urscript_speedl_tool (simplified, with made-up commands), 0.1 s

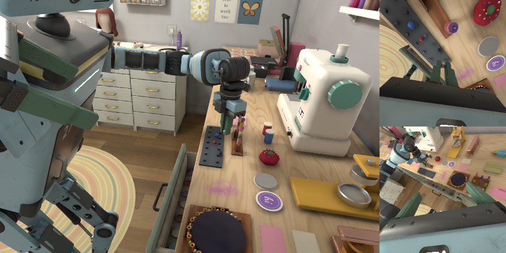R -140 119 281, 62 62 48, 50 17 -85, 110. L 139 408 688, 0 100 0, 50 0 -86, 11. Base. Camera 529, 2 50 86, 100 -4 0

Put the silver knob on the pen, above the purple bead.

right: speedl(in_tool([0.000, 0.000, 0.000, 0.00, 0.00, 0.00]), a=5)
right: rq_move(0)
left: speedl(in_tool([0.144, 0.035, -0.136, 0.01, -0.03, -0.57]), a=5)
left: rq_move(235)
set_base([0.000, 0.000, 0.00])
